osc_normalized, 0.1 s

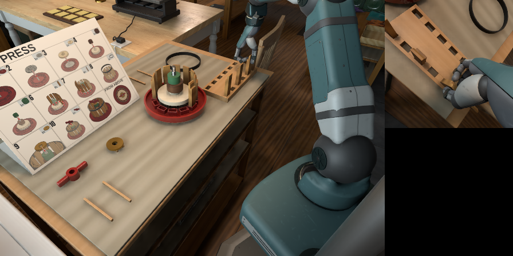R 557 -234 92, -55 -25 -80, 72 34 -60, 6, tips 19 56 117, 23 77 95, 4 78 100. Base. Camera -62 453 572, 61 -40 -68, -54 -84 0

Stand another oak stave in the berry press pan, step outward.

[0.000, 0.000, 0.000, 0.000, 0.000, 0.000, 1.00, -0.003, 0.012, -0.014, 0.000, 0.000, 0.000, 0.000, 0.000, 0.000, 0.000, 0.000, 0.000]
